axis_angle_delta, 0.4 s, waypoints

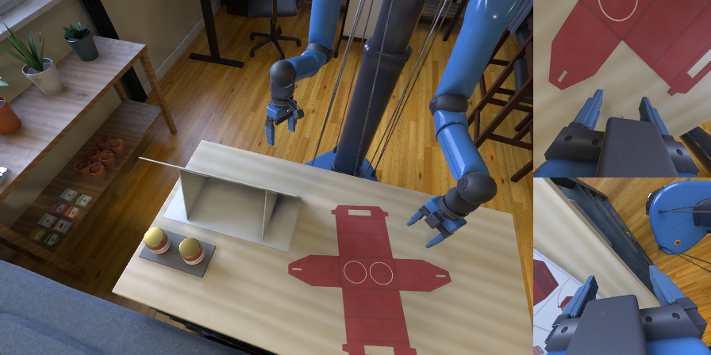R 399 -207 101, 13 7 -99, -94 31 -10, 94. L 517 312 44, 15 -13 -98, -57 -82 2, 67. Base. Camera 1032 85 847, -49 -28 -82, -47 88 -2

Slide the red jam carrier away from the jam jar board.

right position: 0.0 0.1 0.0
left position: -2.1 -5.6 0.5; rotation: 0.13 -0.11 0.99 32.1
base: 0.0 0.0 0.0
